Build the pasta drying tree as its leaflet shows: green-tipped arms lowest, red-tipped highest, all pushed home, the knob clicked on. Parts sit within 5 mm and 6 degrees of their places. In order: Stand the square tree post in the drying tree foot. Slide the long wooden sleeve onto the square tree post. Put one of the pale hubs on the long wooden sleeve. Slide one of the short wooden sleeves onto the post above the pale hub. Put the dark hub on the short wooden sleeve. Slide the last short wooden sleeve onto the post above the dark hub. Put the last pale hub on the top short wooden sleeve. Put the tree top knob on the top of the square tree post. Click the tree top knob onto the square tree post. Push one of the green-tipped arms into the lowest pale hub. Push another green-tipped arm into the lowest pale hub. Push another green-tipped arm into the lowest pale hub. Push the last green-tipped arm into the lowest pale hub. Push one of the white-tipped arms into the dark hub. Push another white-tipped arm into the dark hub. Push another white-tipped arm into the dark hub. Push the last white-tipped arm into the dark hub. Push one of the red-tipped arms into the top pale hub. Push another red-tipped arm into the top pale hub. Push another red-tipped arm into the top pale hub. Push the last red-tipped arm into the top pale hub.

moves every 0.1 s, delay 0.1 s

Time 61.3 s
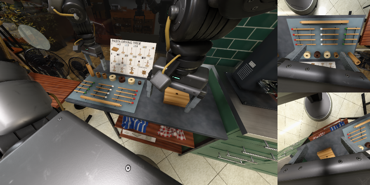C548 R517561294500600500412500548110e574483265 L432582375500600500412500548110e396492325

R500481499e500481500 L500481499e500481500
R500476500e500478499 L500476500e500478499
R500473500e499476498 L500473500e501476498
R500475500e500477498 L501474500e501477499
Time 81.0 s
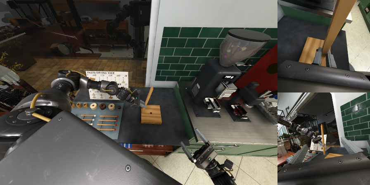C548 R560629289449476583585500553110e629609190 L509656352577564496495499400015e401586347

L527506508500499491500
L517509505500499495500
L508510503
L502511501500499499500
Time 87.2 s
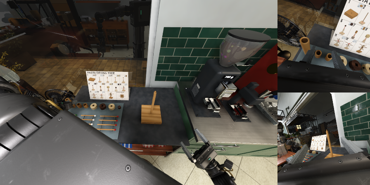C548 R560629289449476583585500553110e629609190 L347665372494557582600499508055e356564311

L469507500499490501500
L480510500499493501500
L489510500500496500500
L496509500500498500500
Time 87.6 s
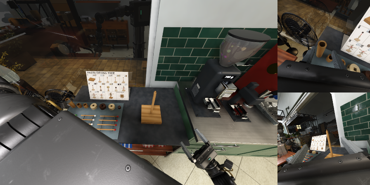C548 R560629289449476583585500553110e629609190 L334667372483557580598500521055e356566310

L499506500
hold
hold
hold
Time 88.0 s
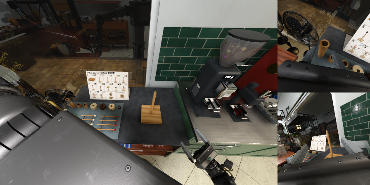C548 R560629289449476583585500553110e629609190 L332670372481558579597500524055e357568310

L499503503
L498506507
L497510513
L496512517
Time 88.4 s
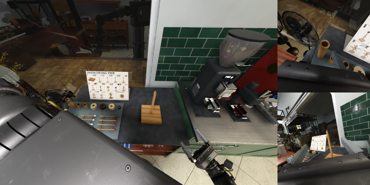C548 R560629289449476583585500553110e629609190 L331671374481558579597500524055e357570310

L496513519
L497511517
L498509511500500501500
L498505507500499501460
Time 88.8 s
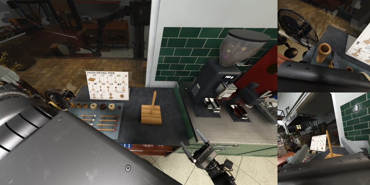C548 R560629289449476583585500553110e629609190 L330677381481557579597500524055e359577311

L499502504500499500460
L500500501500500500460
L500500499500500500463
L500499499
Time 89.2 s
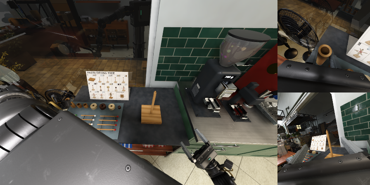C548 R560629289449476583585500553110e629609190 L330678383480557579597500524034e360580311

L500496500
L500490500
L502482500500501500500
L506475500500502500500
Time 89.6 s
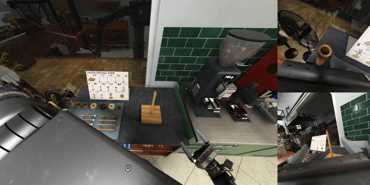C548 R560629289449476583585500553110e629609190 L330675383480557579597500525034e360577311

L515470501500504500500
L526468501500507501500
L541470501500511501500
L552473502500514500500
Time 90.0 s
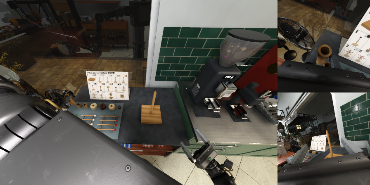C548 R560629289449476582585500553110e629609190 L337663383485557580598501518034e357564312

L560474503500516500500
L562475502500517501500
L564475501500517501500
L564475501500517500500
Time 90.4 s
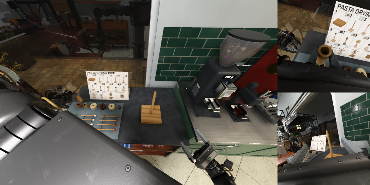C548 R560629289449476583585500553110e629609190 L359654383500558582600503499034e356553312

L565474502500517500500
L564475502501517501500
L564475501501517501500
L564475500500517500500
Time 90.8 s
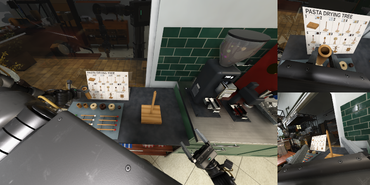C548 R560629289449476583585500553110e629609190 L388642384520557579596505472034e356545311

L563475500500517500500
L563475500501517501500
L564475500501517501500
L563475500500517501500
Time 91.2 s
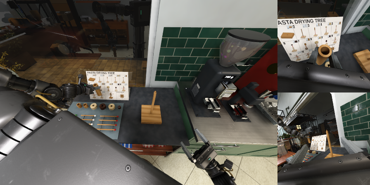C548 R560629289449476583585500553110e629609190 L415632384537557573587506451034e356542311

L563474500500517500500
L562474499500517500500
L561476499500517501500
L561475499501516501500
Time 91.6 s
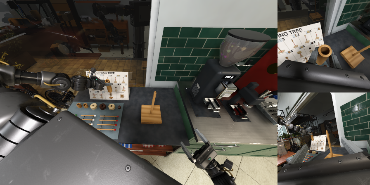C548 R560629289449476583585500553110e629609190 L441621384553557562572507431034e357545313

L562474499501516500500
L562475499501516500500e521545526
L560476499501516501500e529543532
L561475499501517501500e539538538
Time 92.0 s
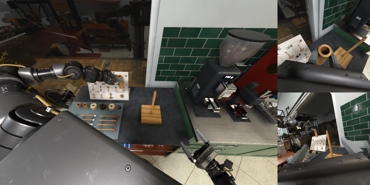C548 R560629289449476583585500553110e629609190 L464612383565557551557509418034e362562321

L561476498500517501500e546531541
L562475498500516501500e551522542
L560476496501516501500
L559476492501516500500
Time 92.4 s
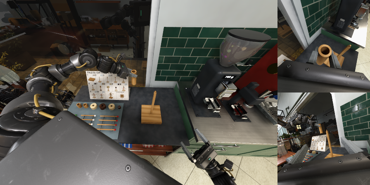C548 R560629289449476583585500553110e629609190 L492600382575557533533510406034e381575337

L554480483499515500500
L549483474497514499500
L541487466496512499500
L533491461495510499500
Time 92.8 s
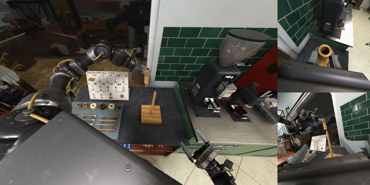C548 R560629289449476583585500553110e628609190 L514592374581557515512508401034e401576350

L526494462495509499500
L520497467496508500500
L514500477497505500500
L509502485498503500500
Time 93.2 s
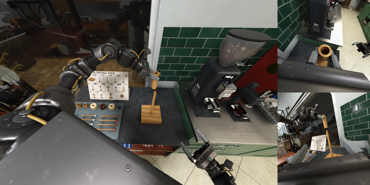C548 R560629289449476583585500553110e629609190 L524590360582557501500502400034e412576354

L504504492
L501504497499501500500
L500504500
L500503500
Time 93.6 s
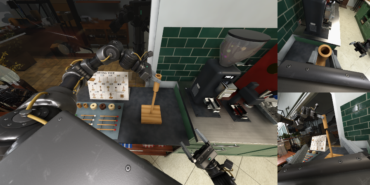C548 R560629289449476583585500553110e629609190 L526592357582558499498500400034e415577354

L500502500
L500502500
hold
hold
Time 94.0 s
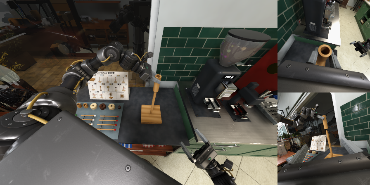C548 R560629289449476583585500553110e629609190 L526593357582558498498500400034e414578354

L500500500
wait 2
L500502500
L500504500
L500509500
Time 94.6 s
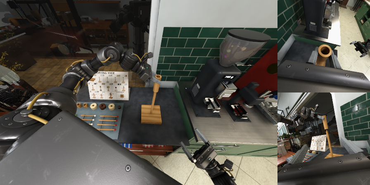C548 R560629289449476583585500553110e629609190 L526594357582558498498500400034e414579354

L499515500501500500500
L499524500
L500532500
L500542500
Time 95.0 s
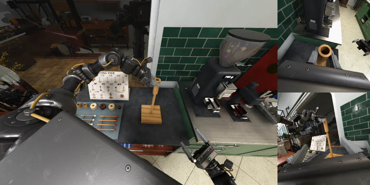C548 R560629289449476583585500553110e629609190 L526601357582558499498501400034e413582352

L500549500
L499552500
L499554500
L500554499
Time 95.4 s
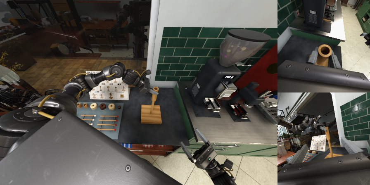C548 R560629289449476583585500553110e629609190 L526622357582558499498501400034e411594347

L500554499
L500554500
L499554500
L499554500
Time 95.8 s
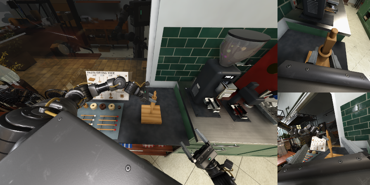C548 R560629289449476583585500553110e629609190 L526645357582557498498501400034e410605340

L499552500
L500548499
L500540500
L500527500
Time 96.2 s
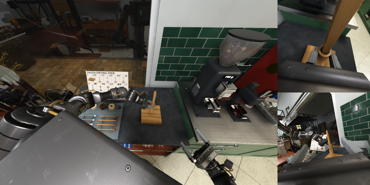C548 R560629289449476583585500553110e629609190 L526666357582557499498501400034e413613334

L500514500
L500505500
hold
hold
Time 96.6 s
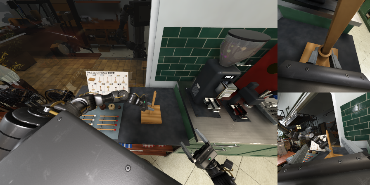C548 R560629289449476583585500553110e629609190 L526671357582557499498501400034e415616332

hold
L499501500500500500521
hold
hold
hold
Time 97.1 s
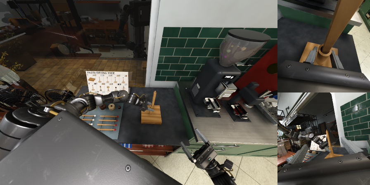C548 R560629289449476583585500553110e629609190 L526672357582557499498501400050e414616332

hold
L496498500
L491496500
L482494500500499500500
